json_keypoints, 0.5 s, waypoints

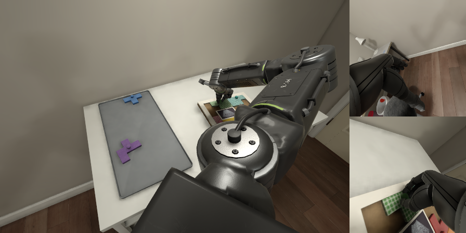R 198 -723 834, 0 -1 -100, -18 -98 1, 11, tips 12 29 104, 19 54 105, 3 51 102, -8 34 56, -17 33 50. L 282 412 1056, 0 0 -100, -100 0 0, 81, tips 13 10 103, 18 -89 104, 3 -90 105, -11 -90 102, -24 -88 86. Base. Head -61 46. Camera 89 -71 1366, 34 -61 -72, -87 -49 0
{"right": {"points": [197.4, -721.9, 954.5, 200.6, -708.2, 834.3, 195.0, -738.3, 834.7], "thumb": [12.5, 29.1, 103.9], "index": [18.6, 53.6, 105.2], "middle": [2.7, 51.0, 102.4], "ring": [-8.1, 33.6, 55.9], "little": [-17.3, 32.7, 49.8]}, "left": {"points": [281.3, 412.0, 1175.6, 231.4, 411.8, 1055.4, 332.0, 411.7, 1055.8], "thumb": [12.7, 10.4, 103.3], "index": [17.7, -89.0, 104.3], "middle": [3.4, -89.5, 105.2], "ring": [-10.5, -90.1, 102.1], "little": [-23.6, -87.9, 85.7]}, "base": [0.0, 0.0, 0.000], "head": [-1.064, 0.803]}

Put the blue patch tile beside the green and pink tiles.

{"right": {"points": [215.5, -722.0, 981.7, 219.6, -698.3, 861.5, 212.2, -748.1, 862.0], "thumb": [12.4, 18.1, 103.8], "index": [19.6, 60.9, 105.1], "middle": [3.7, 61.1, 104.4], "ring": [-8.2, 33.6, 56.0], "little": [-17.0, 32.7, 49.7]}, "left": {"points": [281.3, 411.8, 1175.7, 231.4, 411.6, 1055.6, 332.0, 411.5, 1055.9]}, "base": [-0.1, 0.0, 0.000]}
